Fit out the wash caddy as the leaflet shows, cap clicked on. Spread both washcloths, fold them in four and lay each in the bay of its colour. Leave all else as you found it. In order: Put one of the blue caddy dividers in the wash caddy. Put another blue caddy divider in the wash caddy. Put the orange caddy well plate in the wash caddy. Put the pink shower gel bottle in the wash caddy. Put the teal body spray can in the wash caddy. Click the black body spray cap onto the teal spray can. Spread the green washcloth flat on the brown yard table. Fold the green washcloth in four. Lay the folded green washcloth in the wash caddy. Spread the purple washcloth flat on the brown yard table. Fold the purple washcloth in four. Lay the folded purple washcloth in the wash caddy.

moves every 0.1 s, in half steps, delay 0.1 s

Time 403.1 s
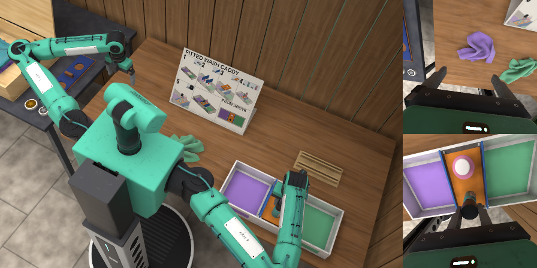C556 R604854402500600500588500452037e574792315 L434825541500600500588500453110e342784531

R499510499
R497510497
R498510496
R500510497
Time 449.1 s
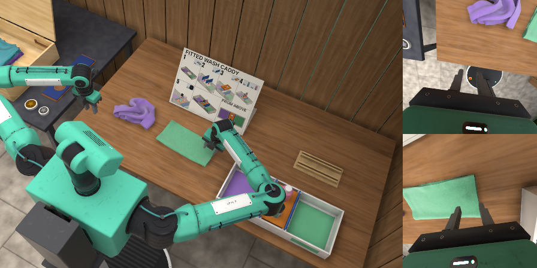C556 R536876480484598511583519448043e580809390 L404834503500600499588499453032e311780492

R500498497 L500498497
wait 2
R503514497 L500498497
R504534496
R504550496
R503554497
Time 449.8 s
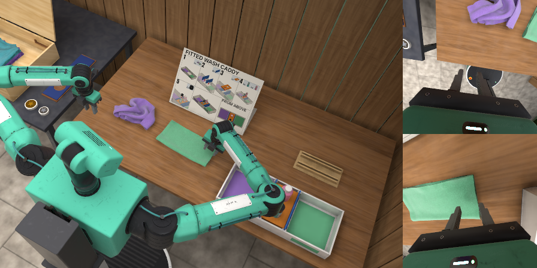C556 R536880480484598510583519448043e580811389 L404834503501600499588499453032e311780492

R501542496500502500500 L500498497
R500524497e496508507
R499510499e497498509
R499502499e499498504
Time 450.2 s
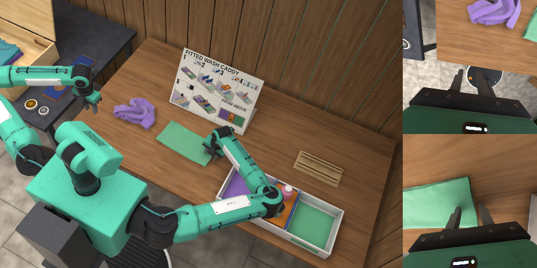C556 R537889479484598510583519447043e579814390 L404834503500600499588499453032e311780492

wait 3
R499502499
hold
R499504499
hold
hold
R499504499500498500490
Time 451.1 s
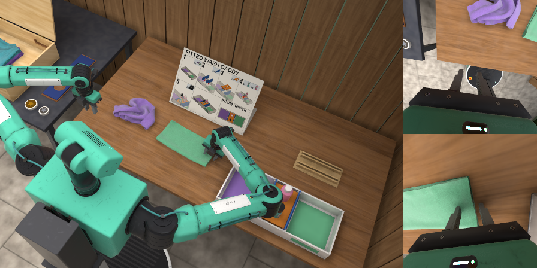C556 R537889480484598510583519447043e579814390 L404834503501600499588499453032e311780492

hold
hold
R499502499501500501500
R499502499501500501490
